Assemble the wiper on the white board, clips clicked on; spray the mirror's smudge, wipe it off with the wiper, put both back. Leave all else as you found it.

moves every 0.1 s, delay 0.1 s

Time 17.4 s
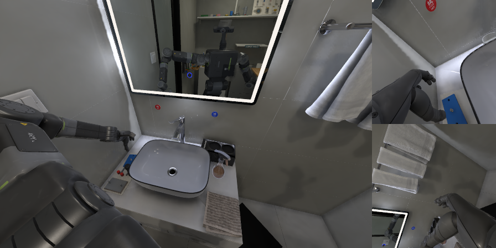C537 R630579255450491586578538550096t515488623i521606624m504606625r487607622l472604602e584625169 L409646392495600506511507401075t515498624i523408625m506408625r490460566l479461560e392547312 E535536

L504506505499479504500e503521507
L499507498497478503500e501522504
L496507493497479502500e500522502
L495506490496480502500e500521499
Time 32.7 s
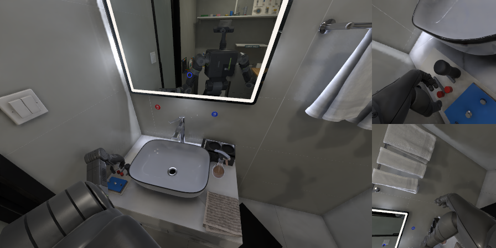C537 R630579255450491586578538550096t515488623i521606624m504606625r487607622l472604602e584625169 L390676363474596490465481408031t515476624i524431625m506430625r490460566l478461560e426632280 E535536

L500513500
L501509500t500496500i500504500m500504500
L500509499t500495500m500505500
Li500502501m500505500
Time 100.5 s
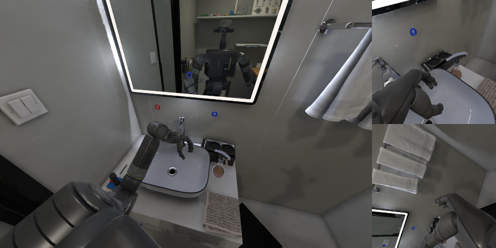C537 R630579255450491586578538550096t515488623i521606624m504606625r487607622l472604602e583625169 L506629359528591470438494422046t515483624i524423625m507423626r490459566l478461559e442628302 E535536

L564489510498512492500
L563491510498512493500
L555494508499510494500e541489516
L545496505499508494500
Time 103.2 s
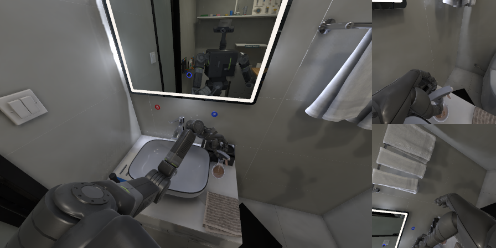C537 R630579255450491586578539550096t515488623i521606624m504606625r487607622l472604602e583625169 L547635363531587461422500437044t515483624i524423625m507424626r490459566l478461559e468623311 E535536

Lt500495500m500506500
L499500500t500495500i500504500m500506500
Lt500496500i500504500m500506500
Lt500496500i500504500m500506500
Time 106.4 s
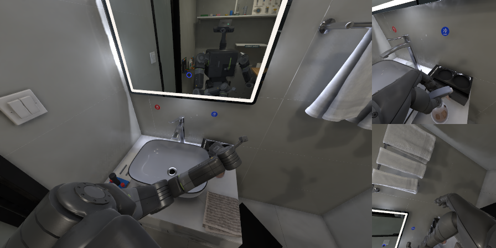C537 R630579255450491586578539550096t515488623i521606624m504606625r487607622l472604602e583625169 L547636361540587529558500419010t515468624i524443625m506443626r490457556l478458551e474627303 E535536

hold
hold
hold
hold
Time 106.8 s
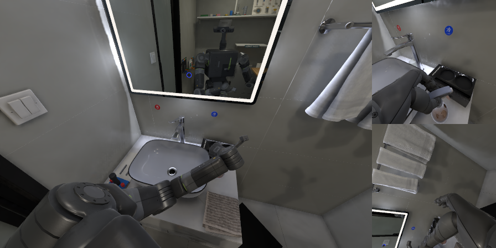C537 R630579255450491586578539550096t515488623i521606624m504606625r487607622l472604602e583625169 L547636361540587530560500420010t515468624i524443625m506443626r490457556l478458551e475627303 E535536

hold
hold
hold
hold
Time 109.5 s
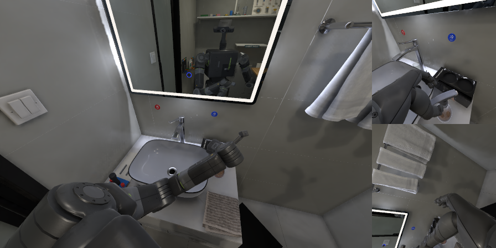C537 R630579255450491586578539550096t515488623i521606624m504606625r487607622l472604602e583625169 L543627358540587530560500420050t515486624i524420626m506421625r490460566l478461560e474626305 E535536

Lt500519500i494480500m499531472
Lt500522499i493479498m500529456
Lt501516498m501516463
Li497494498m501503482
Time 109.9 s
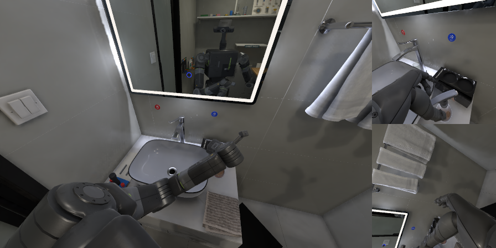C537 R630579255450491586578539550096t515488623i521606624m504606625r487607622l472604602e583625169 L543627358540587530560500420066t515507624i517398625m506455587r490460566l478461560e474626305 E535536

Lt500503499m500501494
Lm500501497
L499500501500501500500t500494501i500502501
L499501503500506499500t500489502i500507502
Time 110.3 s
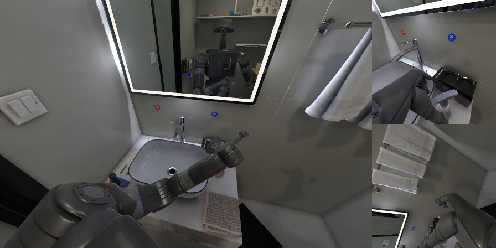C537 R630579255450491586578539550096t515488623i521606624m504606625r487607622l472604602e583625169 L544628358540587530560500420071t515512623i515394624m506457575r490460566l478461560e474626305 E535536

L499502507499514499500t500486501i500511501
L498501513496524500500t500494500i500512501
L498500518493531502500t500497500i500504500
L499499521490535503500t500499500e474484526
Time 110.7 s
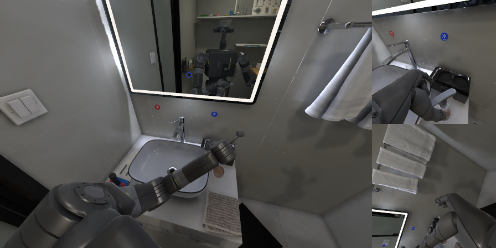C537 R630579255450491586578539550096t515488623i521606624m504606625r487607622l472604602e583625169 L543628362545588516538497408052t515499624i515407626m506457575r490460566l478461560e465625310 E535536

L500499522489537502500t500492500i500505500m500500499l501500499e479480529
L500502520490536498500t500499500i500501500l501500500e480483523
L500507517492536493500t500498500i500502500
L500510515494536488500t500502500
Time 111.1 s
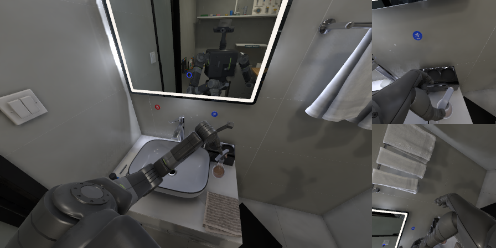C537 R630579255450491586578539550096t515488623i521606624m504606625r487607622l472604602e583625169 L544630368543588479487483402047t515495625i515409626m506457574r490460566l479461559e457618319 E535536

L501513514497535483500
L503516512499533481500m500500501
L505517510501530481500
L507516507501525484500
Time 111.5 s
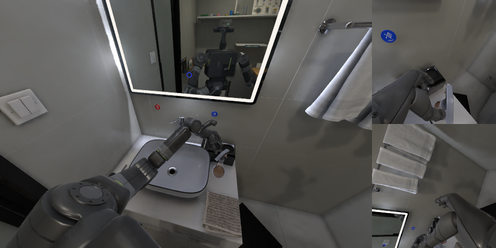C537 R630579255450491586578538550096t515488623i521606624m504606625r487607622l472604602e583625169 L545635372545576453438489422048t515496625i515410626m506457574r490460566l479461559e456615322 E535536

L507515502502519489500
L506511499502512494500
L503507497
L501502498500501499500
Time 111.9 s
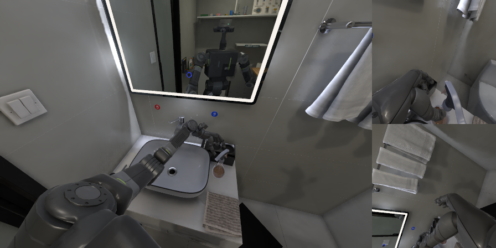C537 R630579255450491586578539550096t515488623i521606624m504606625r487607622l472604602e583625169 L548641373543571444420500439048t515496625i515410626m506457575r490460566l479461559e462613323 E535536

hold
hold
hold
hold
L495493500500501500500
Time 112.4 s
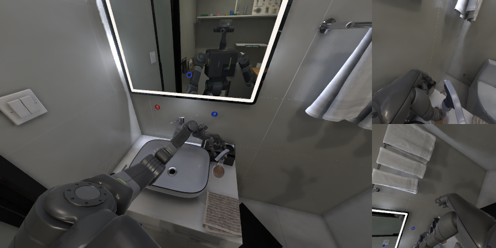C537 R630579255450491586578539550096t515488623i521606624m504606625r487607622l472604602e583625169 L548641372543570444420500440048t515496625i515410626m506457575r490460566l479461559e462613323 E535536

L492488499500502500500
L494491496
L499500493500501500500
L504508490
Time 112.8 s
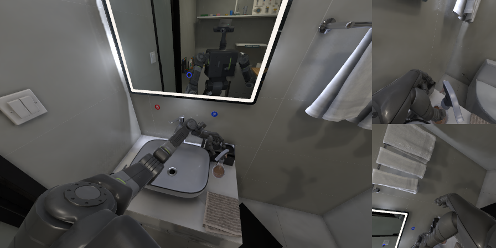C537 R630579255450491586578539550096t515488623i521606624m504606625r487607622l472604602e583625169 L546638371542571443419500441048t515496625i515410626m506457575r490460566l479461559e460614323 E535536

L507512489
L508513488
L507513489
L506511491
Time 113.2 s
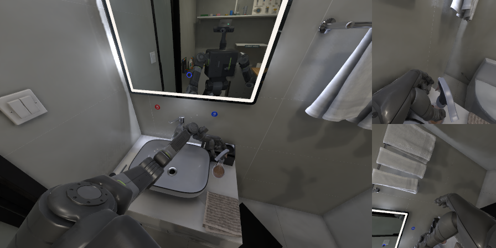C537 R630579255450491586578539550096t515488623i521606624m504606625r487607622l472604602e583625169 L549643367542571443419500441048t515496625i515410626m506457575r490460566l479461559e461617320 E535536

L504508493t500498500i500502500
L502505497t500496500i500504500
hold
Lt500496500i500504500
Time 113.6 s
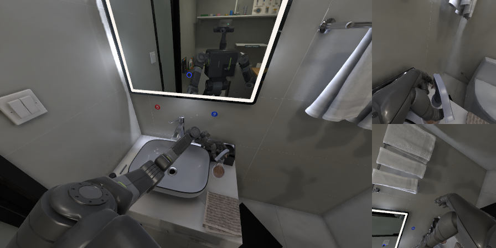C537 R630579255450491586578539550096t515488623i521606624m504606625r487607622l472604602e583625169 L551646364542571443419500441044t515494625i515412626m506457575r490460566l479461559e462618319 E535536

L499498500t500496500i500504500
Li500504500
Lt500497500i500504500
Lt500497500i500504500
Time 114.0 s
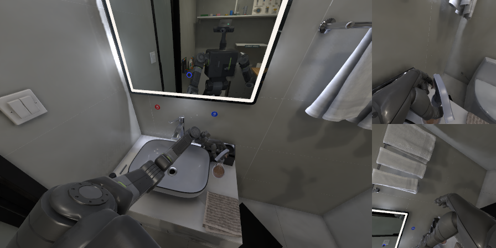C537 R630579255450491586578539550096t515488623i521606624m504606625r487607622l472604602e583625169 L551646364542571443419500441038t516490625i515417626m506457575r490460566l479461559e461618319 E535536

Lt500497500i500504500
Lt500497500i500499500
Lt499500500i500501500
Lt500496499i500507499m500500498r500500499l500499499
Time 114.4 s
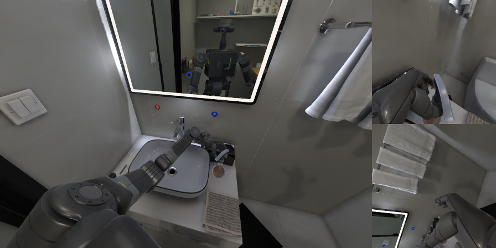C537 R630579255450491586578539550096t515488623i521606624m504606625r487607622l472604602e583625169 L551646364542571443419500441035t515487625i515418626m506457575r490460566l479461559e461618319 E535536

Lt500492499i501512499m500500497r500500497l500500498
Lt501489499i501512499m500500497l501500497
Lt501487499i501512499m500500497r500500497l501500497
Lm500500497r500500497
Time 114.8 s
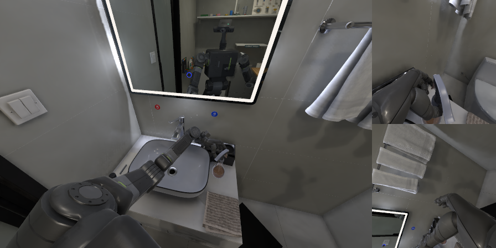C537 R630579255450491586578539550096t515488623i521606624m504606625r487607622l472604602e583625169 L551646364542571443419500441033t516487624i515421625m506457572r490460563l479461557e461618319 E535536

Lt500487499m500500497r500500497l500500498
Li501511499m500500497r500500497l500500498
hold
L499498500i501512498m500500497r500499497l500499498
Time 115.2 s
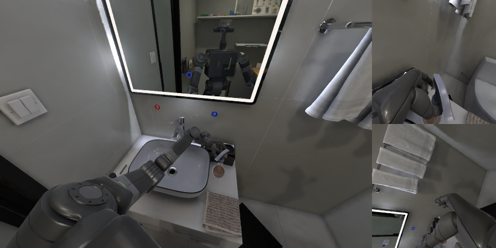C537 R630579255450491586578539550096t515488623i521606624m504606625r487607622l472604602e583625169 L551646364542571443419500441031t516485625i515421626m506457568r490460560l479461554e462618319 E535536

L499490500
L500479500m500500497l500499498
L500464501
L499453500500499500500i501510499m500499498r499499499l500499499
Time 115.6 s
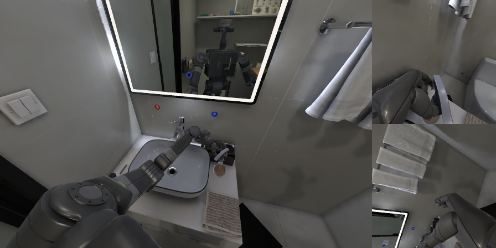C537 R630579255450491586578539550096t515488623i521606624m504606625r487607622l472604602e583625169 L551641364542571443419500441030t514485624i515423625m506457565r490459557l479460552e460616320 E535536

L499442500500497499500
L498436499500495499500
L496434498499491499500m500499499r500498499l500499499
L494433498499486499500
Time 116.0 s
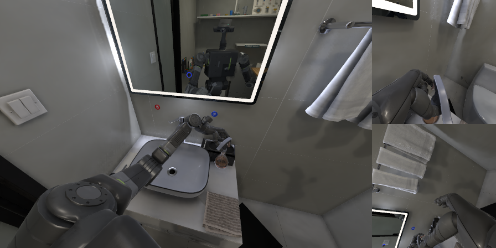C537 R630579255450491586578539550096t515488623i521606624m504606625r487607622l472604602e583625169 L550616364545571446423501437031t514485625i515422625m506456563r490459557l478459551e458612325 E535536

L492435498499483500500
L491434498500481500500
L491434497500480500500
L492434497499480500500e510477516
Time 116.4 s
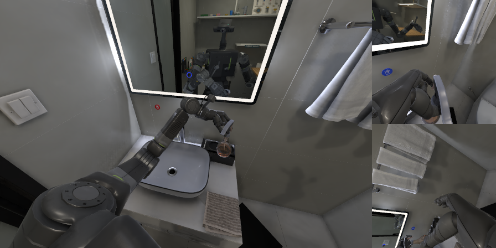C537 R630579255450491586578539550096t515488623i521606624m504606625r487607622l472604602e583625169 L548589364558570459441501419032t514485625i515422625m506455562r490457556l478458550e456605330 E535536

L492435496499480500500
L492438496499481500500
L493447497500484500500
L495458498500487500500
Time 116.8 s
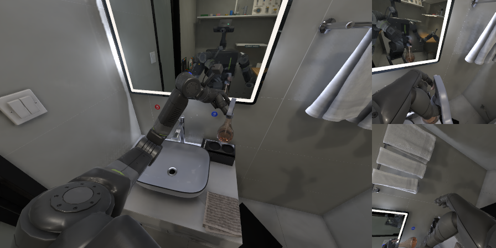C537 R630579255450491586578539550096t515488623i521606624m504606625r487607622l472604602e583625169 L545562363567570477467501406032t514485625i515422625m506455562r490457556l478458550e462593337 E535536

L496473499500492500500
L497485500500496500500
L498494500
Lt503489499
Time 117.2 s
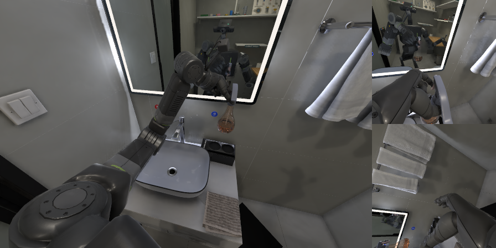C537 R630579255450491586578539550096t515488623i521606624m504606625r487607622l472604602e583625169 L544553363569571484477501403032t514485625i515422625m506455562r490457556l478458550e465587339 E535536

hold
L499499500500500500500
hold
hold
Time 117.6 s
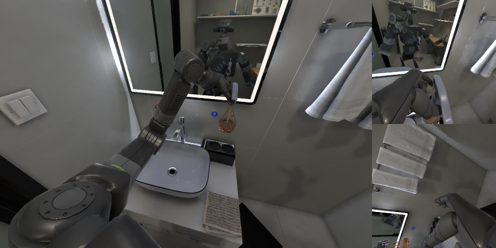C537 R630579255450491586578539550096t515488623i521606624m504606625r487607622l472604602e583625169 L544553363569571484477501403032t515485625i515422625m506455562r490457556l478458550e465587339 E535536

L500498500497498501500
L500497501495497501500
L500497500495496501500
L499497500495497501500e499492503
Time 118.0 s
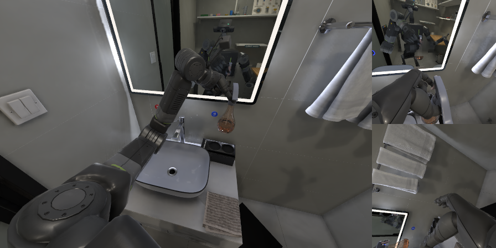C537 R630579255450491586578539550096t515488623i521606624m504606625r487607622l472604602e583625169 L544552363569571483480496402031t516485625i515422625m506455562r490457556l478458550e466585340 E535536

L499498500
hold
hold
Lt500489498
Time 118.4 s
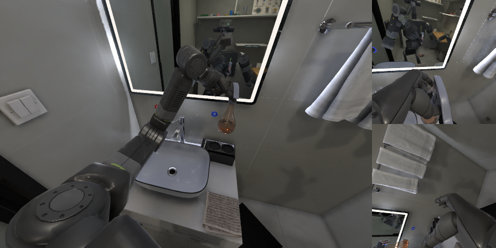C537 R630579255450491586578539550096t515488623i521606624m504606625r487607622l472604602e583625169 L544552363569571482482492402031t516485625i515422625m506455562r490457556l478458550e466584340 E535536

hold
hold
hold
Lt502485497i502517497m500500501r500500501l501501501
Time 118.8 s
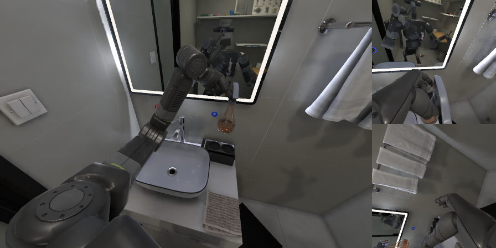C537 R630579255450491586578539550096t515488623i521606624m504606625r487607622l472604602e583625169 L544552363569571482482492402030t515484624i515422625m506455562r490457556l478458550e466584340 E535536

Lt504467491i504533490m500501502r500501502l501501502
Lt506450479i507549477
Lt506450476i508547475r499500500
Lt507449473i509549472m500499499r500499499l500499499
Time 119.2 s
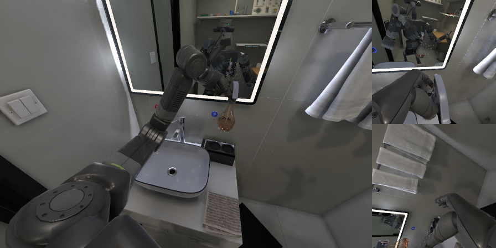C537 R630579255450491586578539550096t515488623i521606624m504606625r487607622l472604602e583625169 L544552363569571482482492402021t515478623i515429624m506456564r490458558l479459552e466584340 E535536

Lt507450474i508551472r500499498
Lt507454476i509554471
Lt506458478i510557469
hold
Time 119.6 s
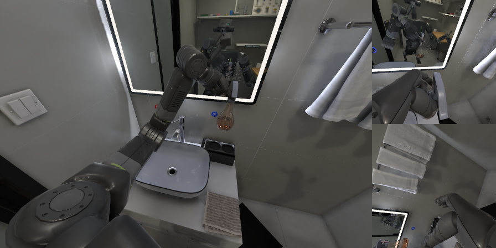C537 R630579255450491586578539550096t515488623i521606624m504606625r487607622l472604602e583625169 L544552363569571482482492402017t515470622i515421624m506455563r490457556l478458551e466584340 E535536

L499501500t506463481i509555475
L500511500500504500500t505469487i508549482m500500499l500500499
L502525501500509500500t504476491i506542487r500499499
L503543503500515500500t502484495i505535492
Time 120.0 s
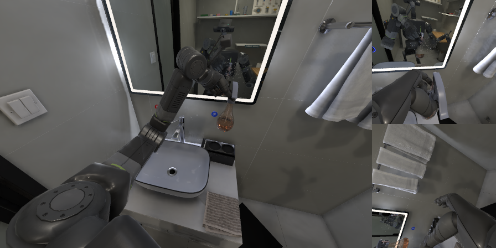C537 R630579255450491586578539550096t515488623i521606624m504606625r487607622l472604602e583625169 L544555363568571479478492403018t516471623i514422624m506455563r490457556l478458551e464588339 E535536

L505556504500520500500t501486496i505529494
L506563503500523499500i504523495
L506565503500524499500t501483496i503520495
L507566503500524500500t501484497i502518496
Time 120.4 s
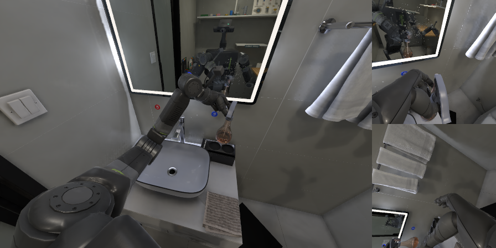C537 R630579255450491586578539550096t515488623i521606624m504606625r487607622l472604602e583625169 L547579363559570460450492414022t515478624i516428625m506455562r490456555l478458550e458602332 E535536

L508565502500523500500t501485497i502517496
L508565502500523500500t501485497i501516496l501500501
L507566502500523500500t501485497i501515496r500501500
L505565502501519500500t501486497
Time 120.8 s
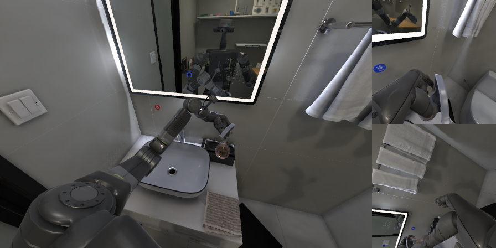C537 R630579255450491586578539550096t515488623i521606624m504606625r487607622l472604602e583625169 L550608364542570442424492436023t515479624i515428625m506455562r490456555l478458550e460608328 E535536

L504563501501515500500i502515497
L502556500501509500500
L500544500501504500500
L499529500
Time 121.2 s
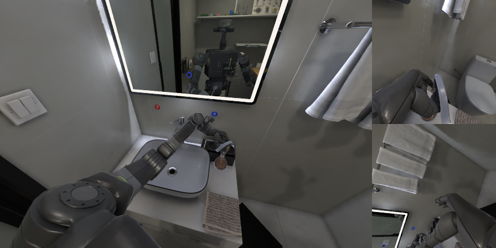C537 R630579255450491586578539550096t515488623i521606624m504606625r487607622l472604602e583625169 L551634364530570435413492451024t515479624i515427626m506455562r490457556l478458551e465610325 E535536

L499515500501501500500
L499505500
hold
hold
